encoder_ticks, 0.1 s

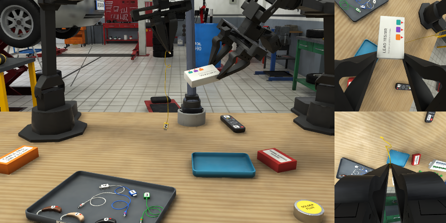R joints 61 6 70 1 92 47, 264 -97 295, 8 20 -98, -25 95 17, 4. L joints 48 22 61 28 79 164, 338 14 245, -16 -52 -84, -87 -34 37, 43. Camera 1089 -145 374, -96 5 -29, 5 100 0
2737,2118,2839,2064,3097,2582,4,2599,2302,2745,2368,2948,3908,43

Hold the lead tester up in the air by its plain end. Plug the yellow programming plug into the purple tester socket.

2741,2157,2805,2080,3093,2566,0,2599,2303,2743,2368,2949,3909,33
